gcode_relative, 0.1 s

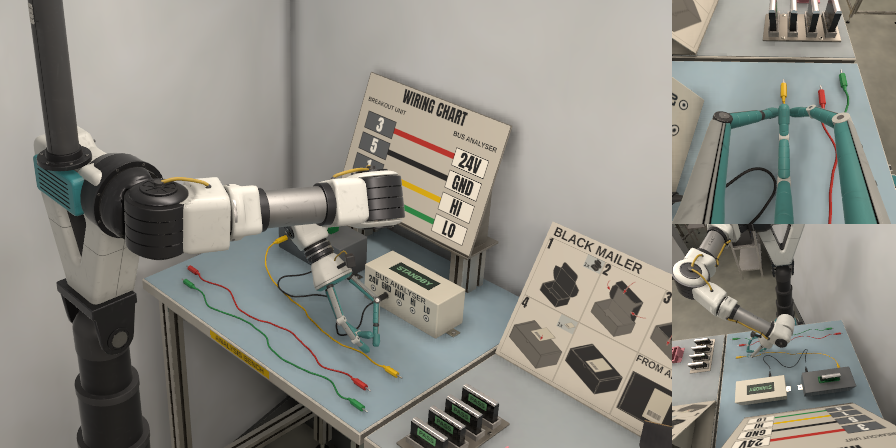R 475 -239 886, 1 -69 -73, -88 34 -34, 23, tips 0 -15 199, 13 8 199, 20 -11 176. Camera -711 -1419 2122, 59 64 -49, 74 -67 1

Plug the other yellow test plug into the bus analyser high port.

G91 G1 X0.7 Y-6.4 Z-3.0 A0.0 B0.0 C-0.6 S22.4
